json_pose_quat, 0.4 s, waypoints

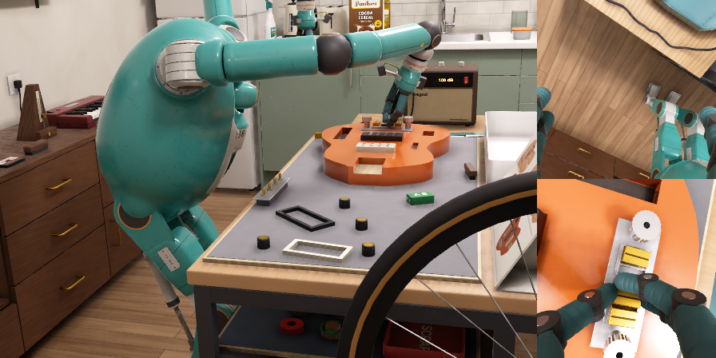R 537 16 940, -37 14 -92, -11 98 19, 8, tips 0 -16 145, 12 -2 143, -12 19 147. L 289 452 1054, 0 0 -100, 34 -94 0, 126, tips 0 75 145, 12 -74 147, -12 -74 147. Base. Camera 468 -1771 1324, -14 95 -29, 99 13 -4
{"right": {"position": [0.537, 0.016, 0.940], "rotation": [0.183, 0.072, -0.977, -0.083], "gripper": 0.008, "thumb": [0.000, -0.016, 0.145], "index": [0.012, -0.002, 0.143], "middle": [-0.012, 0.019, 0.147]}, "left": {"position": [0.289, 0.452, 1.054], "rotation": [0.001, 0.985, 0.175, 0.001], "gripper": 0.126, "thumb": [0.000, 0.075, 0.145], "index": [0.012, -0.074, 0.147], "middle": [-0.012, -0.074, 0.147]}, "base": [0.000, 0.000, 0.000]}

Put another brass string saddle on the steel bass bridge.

{"right": {"position": [0.537, 0.015, 0.938], "rotation": [0.196, 0.073, -0.973, -0.099], "gripper": 0.000, "thumb": [0.000, -0.009, 0.142], "index": [0.012, -0.001, 0.143], "middle": [-0.012, 0.006, 0.142]}, "left": {"position": [0.289, 0.452, 1.055], "rotation": [0.001, 0.985, 0.174, 0.001]}}
